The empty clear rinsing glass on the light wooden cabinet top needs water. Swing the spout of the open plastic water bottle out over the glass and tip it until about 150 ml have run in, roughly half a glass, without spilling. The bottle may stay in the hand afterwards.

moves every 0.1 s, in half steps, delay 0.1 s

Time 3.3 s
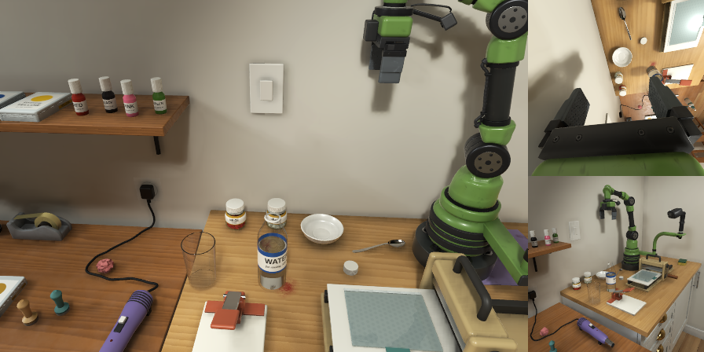C530 R563549434500600500493500400094

hold
R498502498502498500500
R495506492506494498500
R491516483512484495500
R486528473522474493500
R479540459531460488500
R472550448539450485500
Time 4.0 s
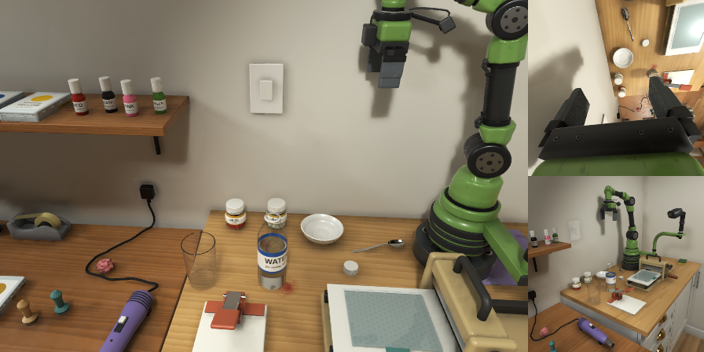C530 R561551432503600507502507400094

R466558438545440483500
R461564430549434483500
R459566427553432482500
R457566425553430482500
R457564425555430480500
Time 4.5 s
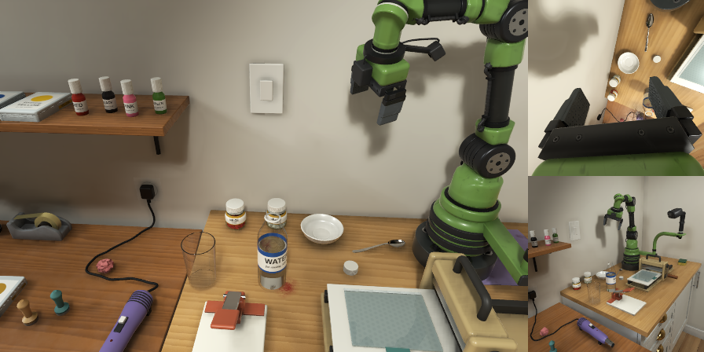C530 R555562421505593537539532413094

R455564425553430480500
R455564423553430480500
R455566423553430480500
R453566421555430480500
R451566421555432480500
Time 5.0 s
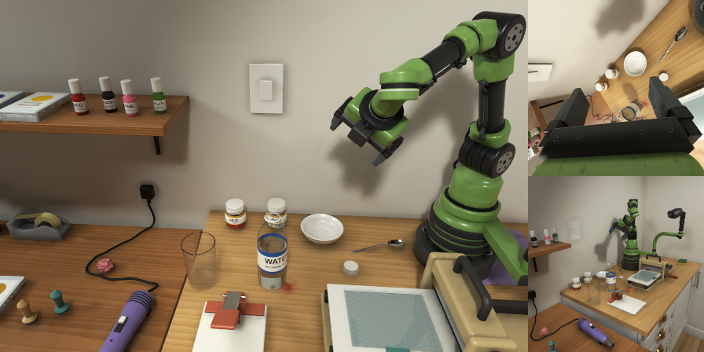C530 R547574406491573568576549457094

R449568423555430480500
R449570425553430480500
R447574429553430478500
R443580434553432478500
R442584444555432480500
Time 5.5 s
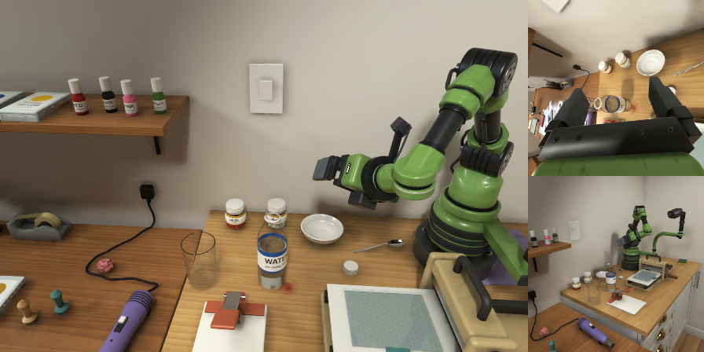C530 R536589390461546580589541520094

R443590454553432480500
R446588466551436481500
R451584479547440481500
R457574491539450483500
R464562500531458488500
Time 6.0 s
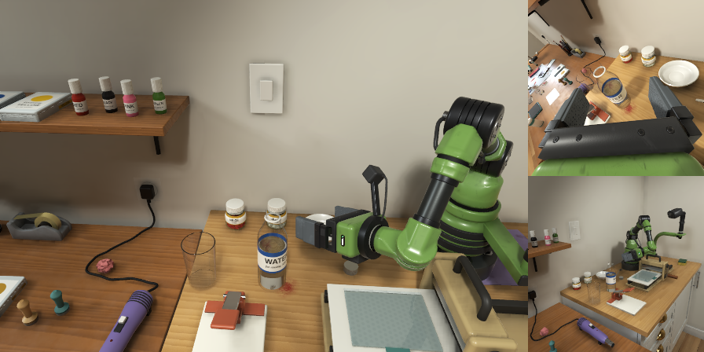C530 R526604382435527571576518563094

R474546504523468490500
R482532503518478493500
R490520503510486495500
hold
hold
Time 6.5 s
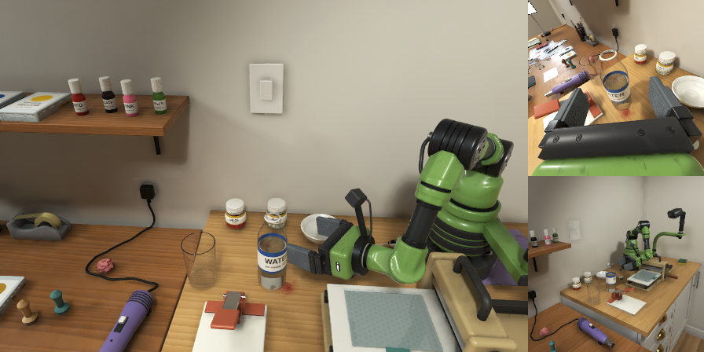C530 R521613383422521559561501580094

hold
hold
R490508507500500500490
R479518513
R460536525
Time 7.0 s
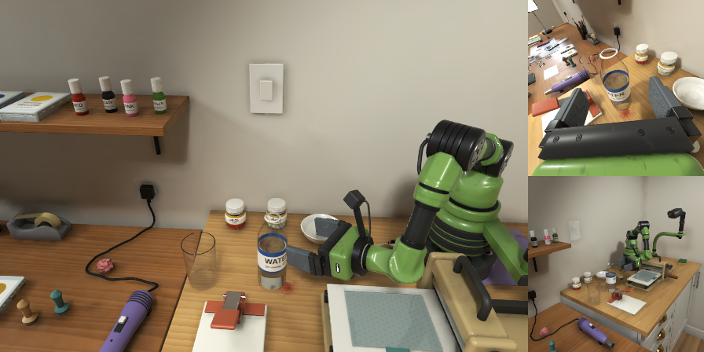C530 R521614383422521558560500580085

R444552534
R433558543
R431556545
R439542542
R450528535
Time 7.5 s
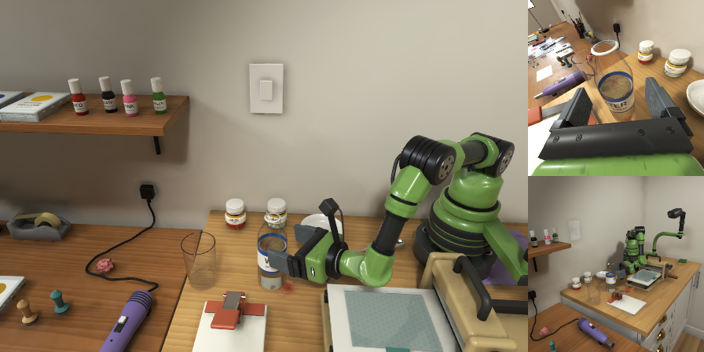C530 R509624390422521559560500580084

R464516524
R475510518
hold
hold
hold
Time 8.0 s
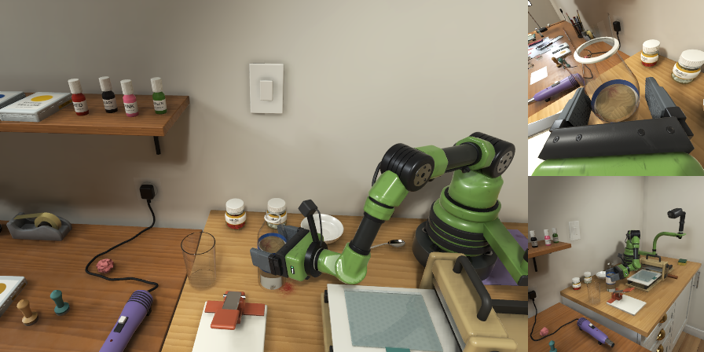C530 R503626394422521558560500580084

R500500500500500500460
R500500500500500500460
R500500500500500500460
R500500500500500500490
R500500500500500500490
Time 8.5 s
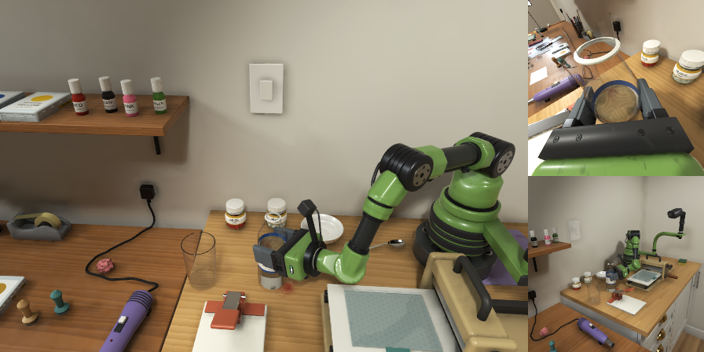C530 R503626395422521558560500580061

R500500500500500500490
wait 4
R500492500
R500482500
R500460500
R498440500
R492418507
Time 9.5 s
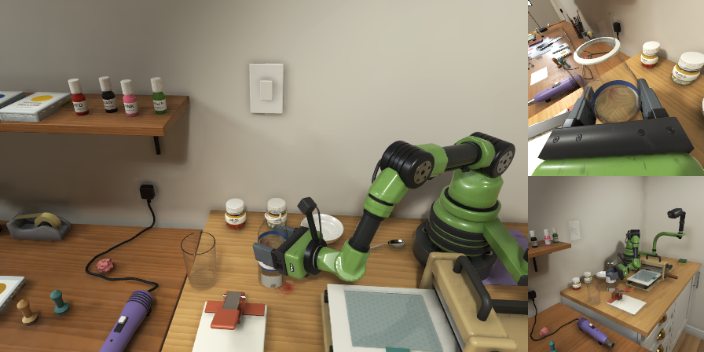C530 R503623395422521558560500580061

R481406517500498500500
R464410534502496502500
R447424550502494502500
R432448565
R425470573500494500500
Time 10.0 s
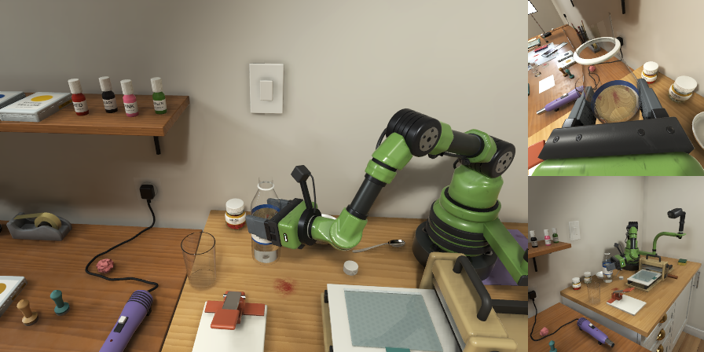C530 R497608400420521557558500581061

R423484573500494500500
R427494571
R436496560500496500500
R447498552
R462500537
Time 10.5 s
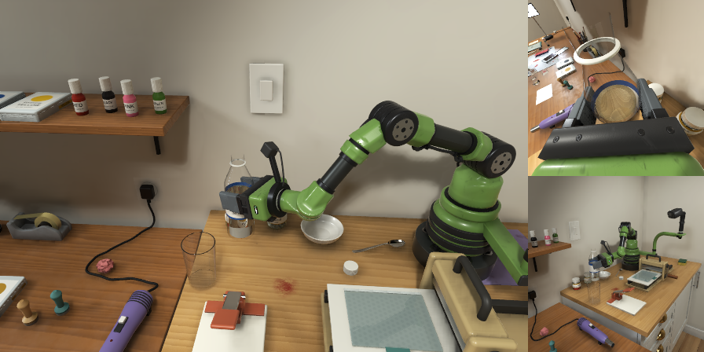C530 R484605412419521555556500583061

R476500526
R487500513
R492500507
hold
hold
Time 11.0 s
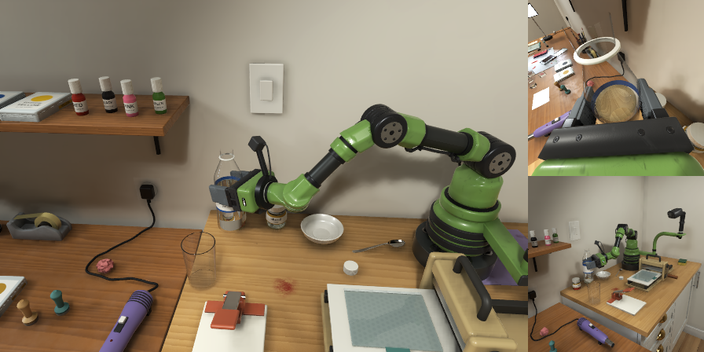C530 R479605418419521554555500583061

R500500500
hold
hold
R500498500504500498500
R500498500508500495500
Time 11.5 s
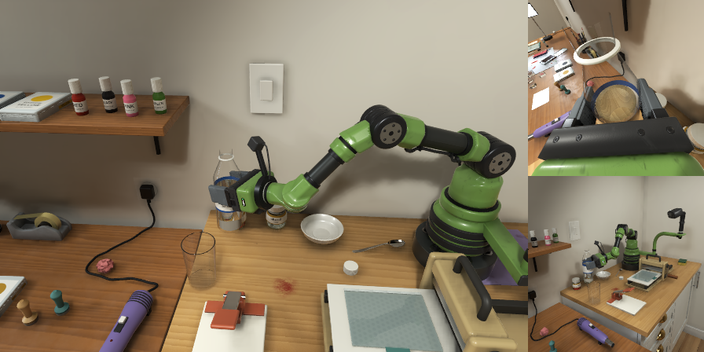C530 R478605418419521554555500583061

R500498500515500491500
R500498500523500484500
R500498500533500480500
R500498498538500475500
R500498498540500473500
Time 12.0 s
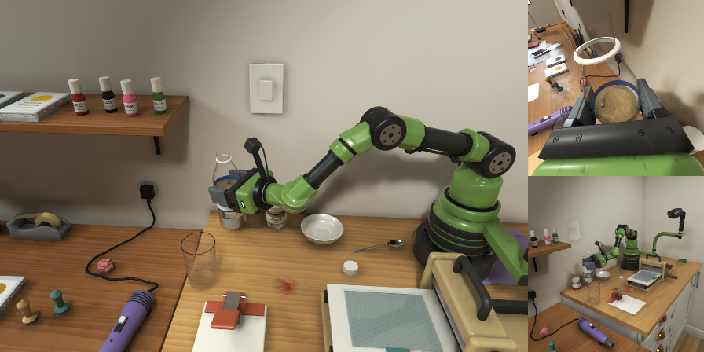C530 R478605418420521557555483582061

R500500498542500473500
R498504498542500473500
R498506496542498473500
R498508496542500471500
R498512496542500471500
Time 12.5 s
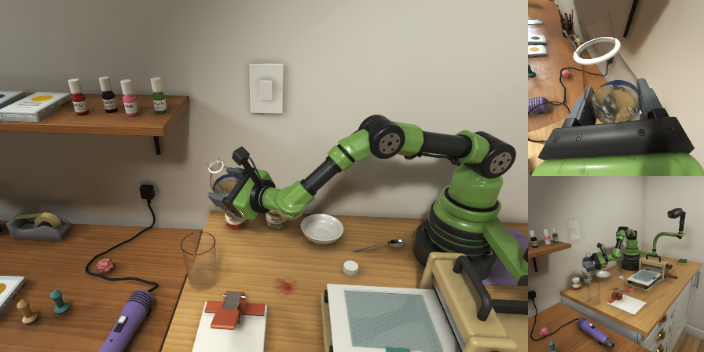C530 R478605417424518562549455574061

R500516498542500471500
R500518498544500471500
R500522500544500471500
R500524500544500473500
R500528500544498473500
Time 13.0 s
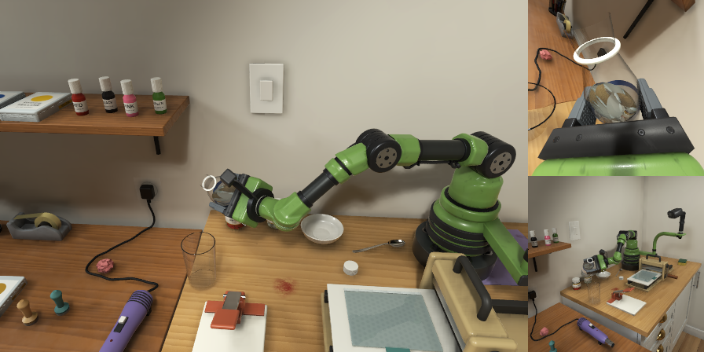C530 R478609417427514567536424555061

R500530502542500471500
R502532502542500471500
R502534504540500473500
R502532504536500476500
R502528504533500478500
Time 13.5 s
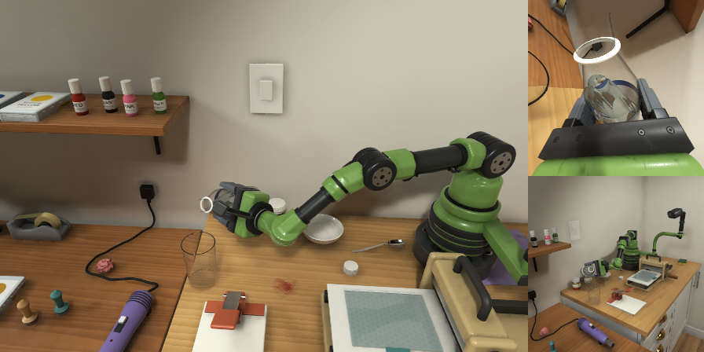C530 R478615417429508570520407531061

R502522502527500482500
R502516502521500487500
R500508500515500491500
R500504500513500491500
R500498500512500493500
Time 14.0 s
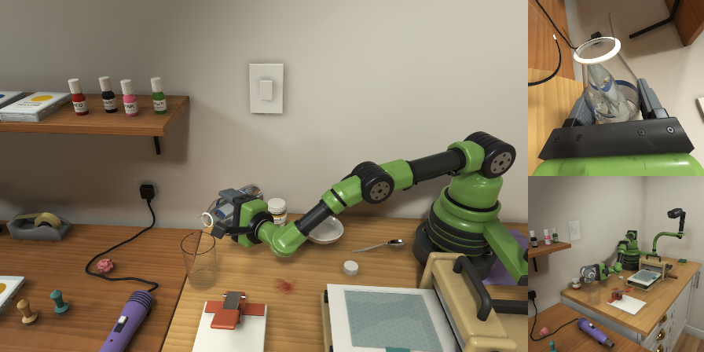C530 R479619418430504571511402516061

R500498500510500493500
R500496500508500495500
R500494500508500495500
R500494500508500495500
R500494500508500495500
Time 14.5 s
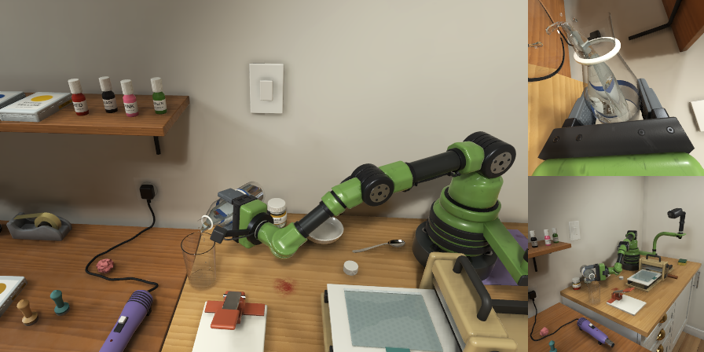C530 R479619418430502571507401510061

R500494500508500495500
R500494500508500495500
R500494500508500495500
R500494500508500495500
R500494500506500496500
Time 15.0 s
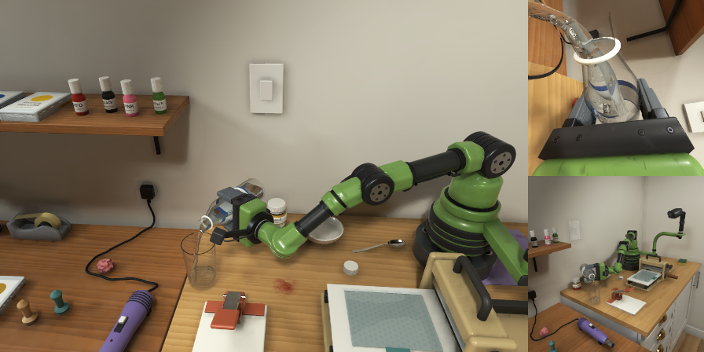C530 R479618418430501571504400505061

R500494500506500496500
R500494500506500496500
R500494500
R498494498504500498500
R498494498504500498500
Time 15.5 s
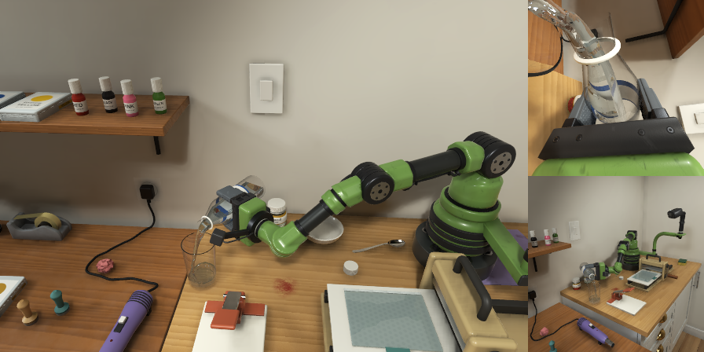C530 R479617418430500571501400501061

R500494498504500498500
R500496500504500498500
R500496500504500498500
R500496500504500498500
R500496500
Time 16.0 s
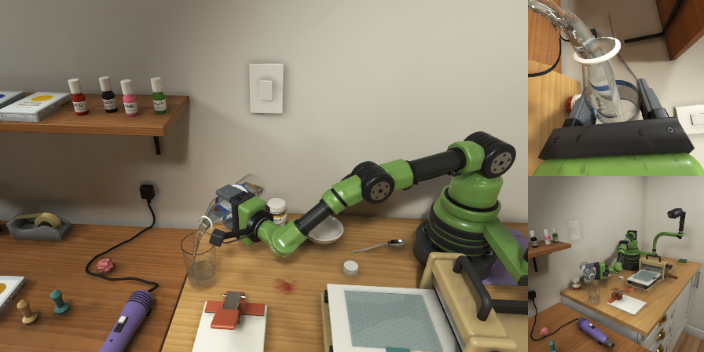C530 R478616418430500571499400499061

hold
R500498500502500498500
R500498500
hold
hold
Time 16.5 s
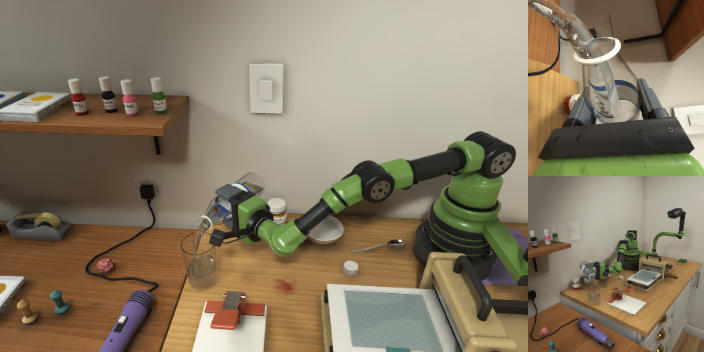C530 R478615418430500571498400498061

hold
hold
hold
hold
hold
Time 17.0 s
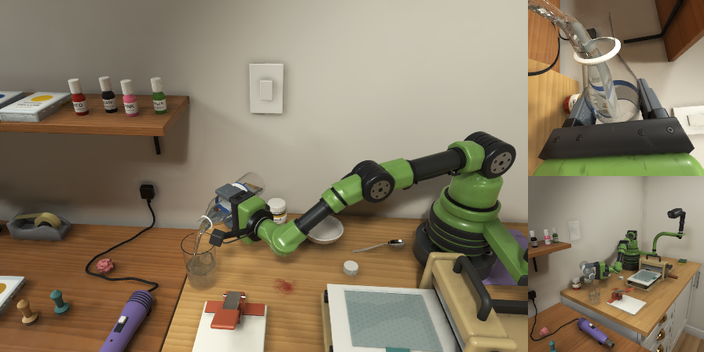C530 R478615418430500571498400498061

hold
hold
hold
hold
hold
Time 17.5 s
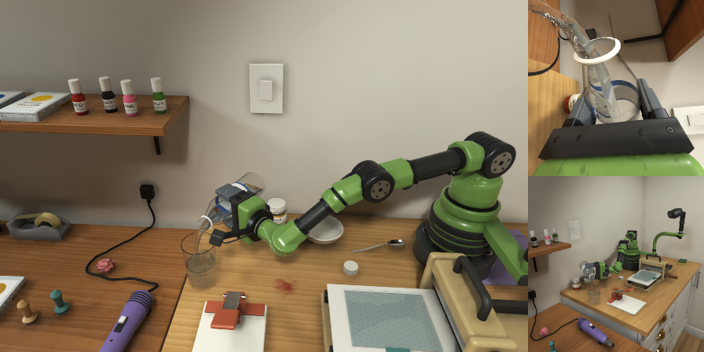C530 R478615418430500571498400498061

R500504500496500504500
R500508500490500507500
R500516502481500513500
R500520502473500518500
R500512502465500522500
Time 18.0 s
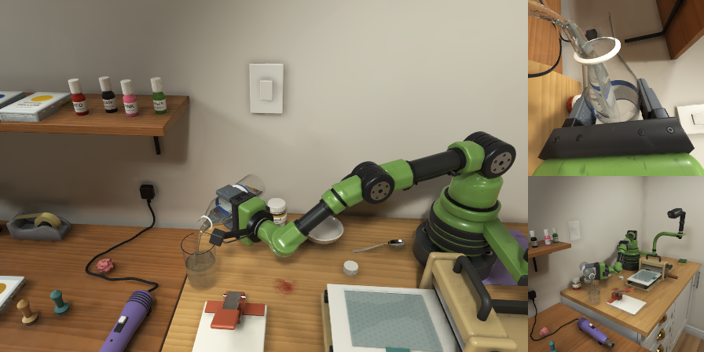C530 R478616418430500571501400502061

R500498500462500525500
R500482498460500527500
R498470496460500527500
R498466494460500527500
R498464494460500527500
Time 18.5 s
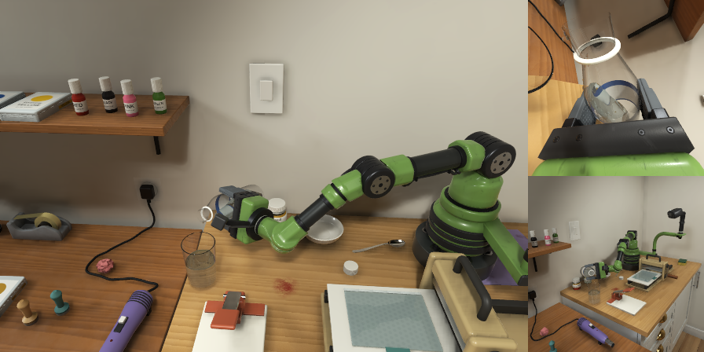C530 R478615418429507570519406529061

R498466496460500527500
R498468498460500527500
R500470500460500527500
R500474500458500527500
R500476502458500527500
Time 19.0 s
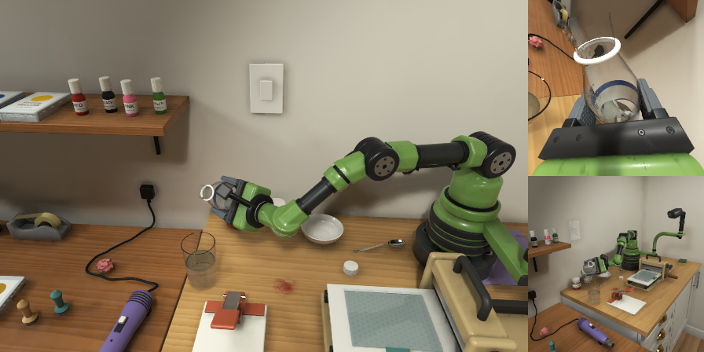C530 R478609417427513567535423554061

R500478502458500527500
R502482502460500527500
R502484502460500527500
R502488504460500527500
R502490504458502527500
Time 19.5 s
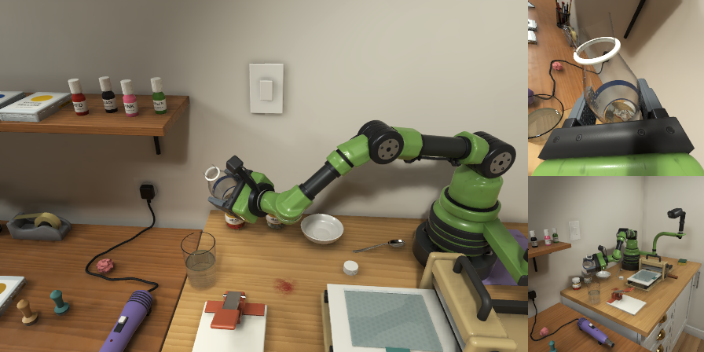C530 R478605417424518562547449572061

R502494504458500527500
R502498502460500527500
R502498502462500527500
R502500500464500524500
R500500500467500520500
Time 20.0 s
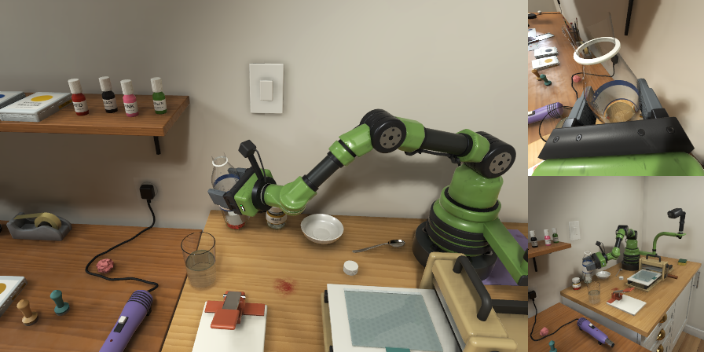C530 R478605418421520557554480582061

R500500500473500516500
R500498500481500511500
R500498500487500509500
hold
R500500500
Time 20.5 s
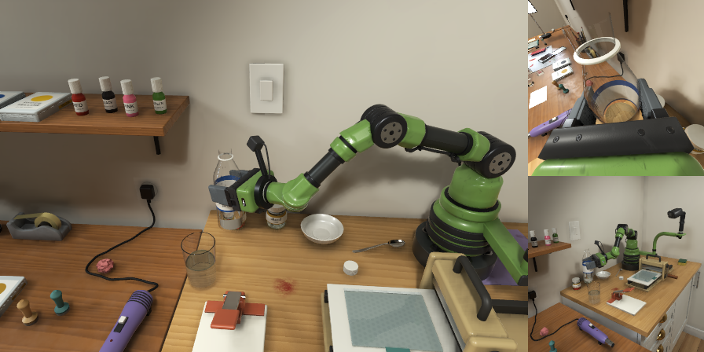C530 R478604418419521554555498584061

hold
hold
hold
hold
hold
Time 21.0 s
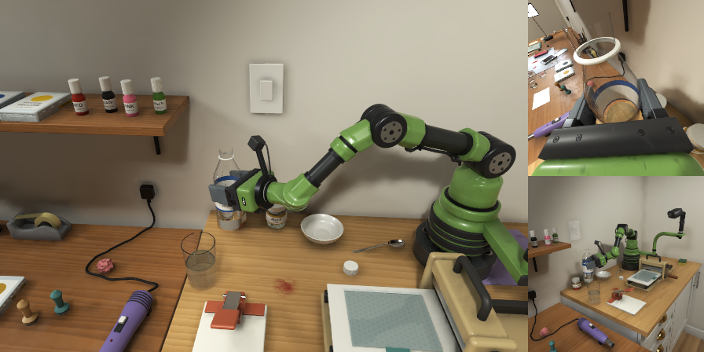C530 R478605418418521554555500584061

hold
hold
hold
hold
hold
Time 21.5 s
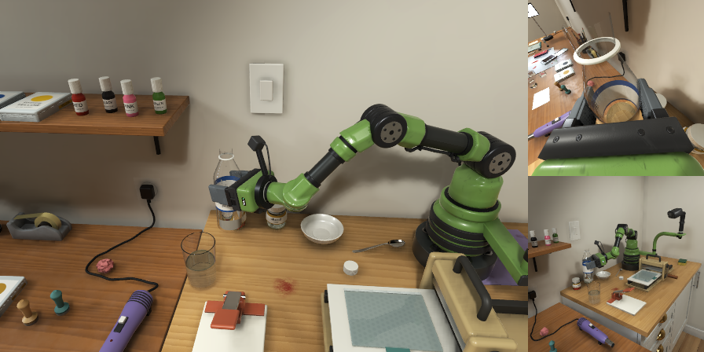C530 R478605418418521554555500584061

hold
hold
hold
hold
hold
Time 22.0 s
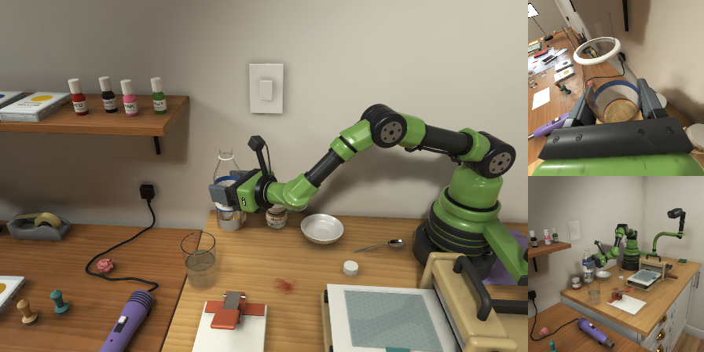C530 R478605418418521554555500584061

hold
hold
hold
hold
hold
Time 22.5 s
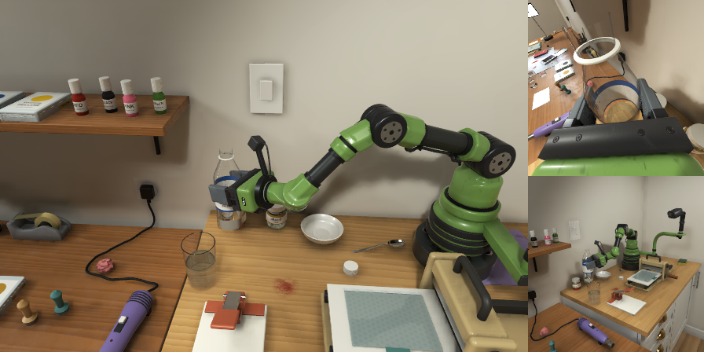C530 R478605418418521554555500584061

done
